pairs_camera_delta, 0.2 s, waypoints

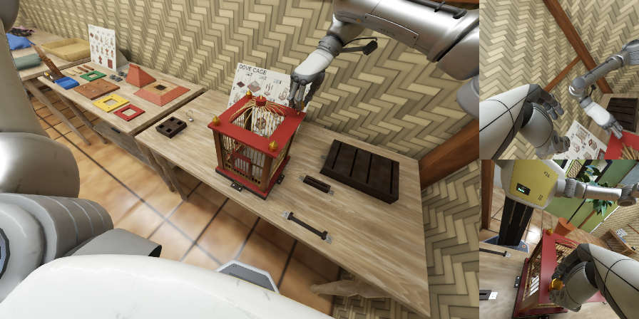R 200 -180 525, 0 64 77, -87 38 -31, 17, tips 15 31 134, 26 64 135, 7 65 135, -11 47 60. L 37 -396 334, 32 50 80, -87 49 4, 42, tips 14 -22 134, 25 -80 135, 7 -80 135, -11 -80 131. Base. Camera 584, 0 -64 -77

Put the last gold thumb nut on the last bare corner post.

R: position x=+1 y=+2 z=+2 grip=-15 thumb thumb_x=-2 thumb_y=+17 thumb_z=-5 index index_x=-1 index_y=-7 index_z=-2 middle middle_x=+0 middle_y=-10 middle_z=-4 ring ring_x=+0 ring_y=-1 ring_z=+0 | L: position x=+0 y=+0 z=+0 grip=+1 thumb thumb_x=+0 thumb_y=+0 thumb_z=+0 ring ring_x=+0 ring_y=-1 ring_z=+0 | base forward=+0 left=+0 turn_left=+0.0
